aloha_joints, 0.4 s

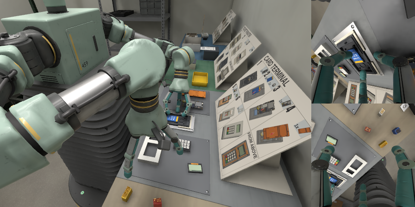R joints 89 56 -83 120 -127 118 14, 420 -269 136, 0 0 -100, -98 -17 0, 142, tips 0 -82 147, 71 41 147, -71 41 147. L joints 59 32 -66 109 -131 93 131, 453 32 29, 0 -46 -89, 0 89 -46, 59, tips 0 37 147, 33 -19 146, -32 -19 147. Torso joints 322. Base. Camera 517 -521 486, -23 77 -60, 97 26 -3
[1.036, 0.555, -1.158, 1.902, -2.290, 1.625, 2.288, 0.41, 0.000, 0.037, 0.147, 0.033, -0.019, 0.146, -0.032, -0.019, 0.147, 1.557, 0.983, -1.442, 2.101, -2.216, 2.059, 0.251, 1.00, 0.000, -0.082, 0.147, 0.071, 0.041, 0.147, -0.071, 0.041, 0.147, 0.322, 0.000, 0.000, 0.000]

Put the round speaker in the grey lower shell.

[1.046, 0.543, -1.159, 1.856, -2.276, 1.621, 2.256, 0.41, 0.000, 0.037, 0.147, 0.033, -0.019, 0.147, -0.032, -0.019, 0.147, 1.557, 0.983, -1.442, 2.100, -2.216, 2.058, 0.251, 1.00, 0.000, -0.082, 0.147, 0.071, 0.041, 0.147, -0.071, 0.041, 0.147, 0.322, 0.000, 0.000, 0.000]
